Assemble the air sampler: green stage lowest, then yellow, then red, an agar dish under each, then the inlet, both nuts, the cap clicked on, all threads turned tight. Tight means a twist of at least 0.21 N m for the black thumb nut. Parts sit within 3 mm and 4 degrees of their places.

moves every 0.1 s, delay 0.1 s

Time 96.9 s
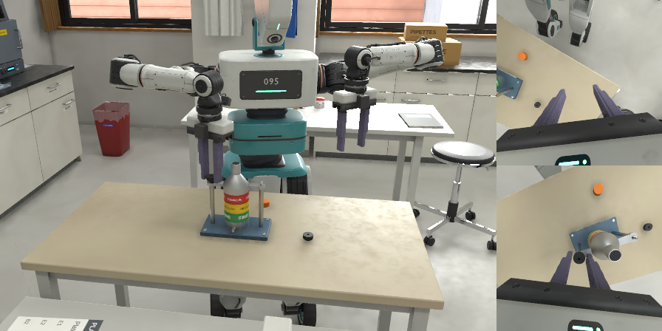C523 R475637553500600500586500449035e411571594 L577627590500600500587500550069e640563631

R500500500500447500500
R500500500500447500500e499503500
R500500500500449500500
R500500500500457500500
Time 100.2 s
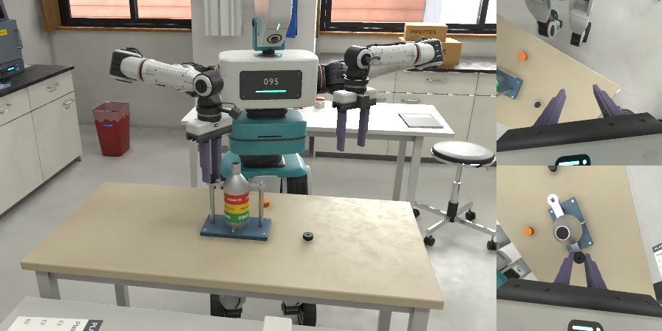C523 R474637554500600500428500431027e412566595 L577627590500600500587500550069e640564631

R500500500500553500500e502493502
R500500500500553500500
R500500500500553500500
R500500500500553500500
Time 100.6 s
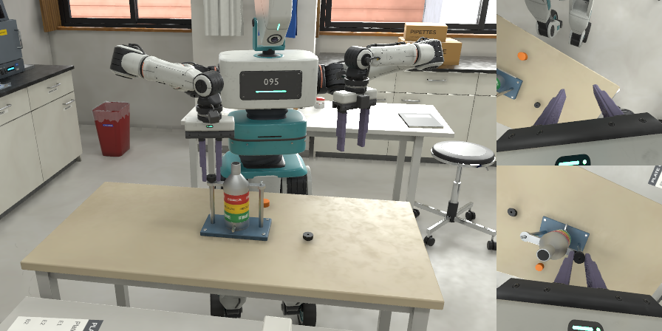C523 R474637554500600500400500504027e413563596 L577627590500600500587500550069e640564631

R500500500500553500500e503490502
R500500500500553500500
R500500500500553500500
R500500500500553500500
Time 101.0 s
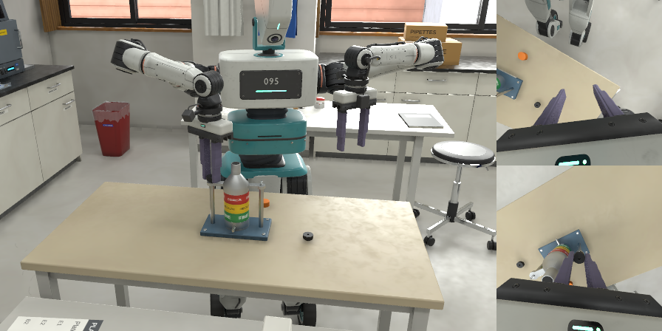C523 R475637554500600500433500574027e414560596 L577627590500600500587500550069e640563631

R500500500500553500500
R500500500500551500500e505490503
R500500500500543500500
R500500500500532500500
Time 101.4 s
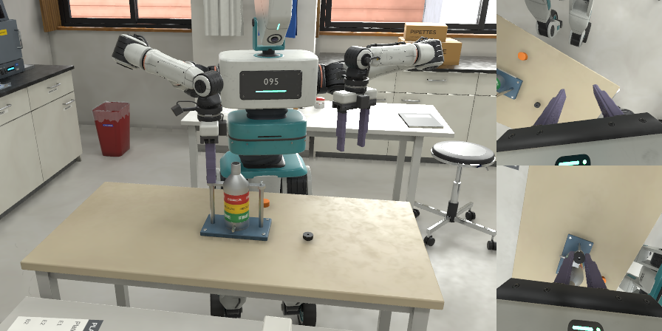C523 R475637554500600500503500600027e415556597 L577627590500600500587500550069e640564631

R500500500500518500500
hold
hold
R500500500500500500510
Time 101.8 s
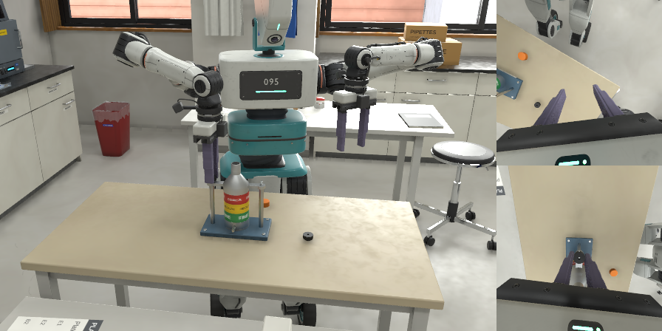C523 R475637553500600500525500597027e416555598 L577627590500600500587500550069e640564631

R500500500500500500508
hold
hold
R500500500500498501500
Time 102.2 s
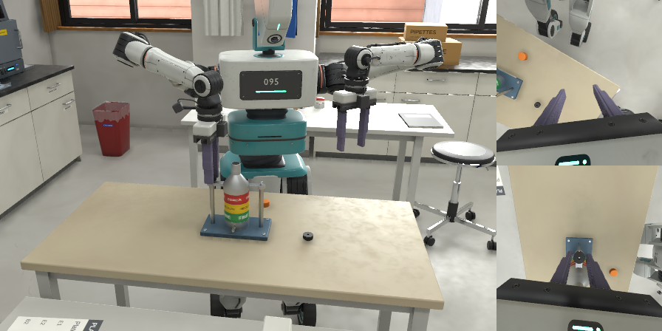C523 R475637554500600500525500597035e416555598 L577627590500600500587500550069e640564631

R500500500500488501500
R500500500500475500500
R500500500500462499500
R500500500500452500500
